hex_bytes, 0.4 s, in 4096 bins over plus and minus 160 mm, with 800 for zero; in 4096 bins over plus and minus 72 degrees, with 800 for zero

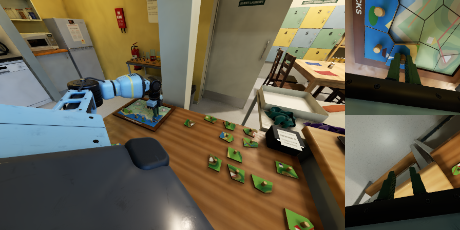R 427 273 -237, 0 100 0, -56 0 83, 30. L -107 464 607, 0 100 0, 43 0 90, 11. Base. Head 56 38. Camera 513, 0 61 79, 100 0 0

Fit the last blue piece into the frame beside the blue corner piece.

800800800800800800BAA7F77EE870800800800FFF800800800800800
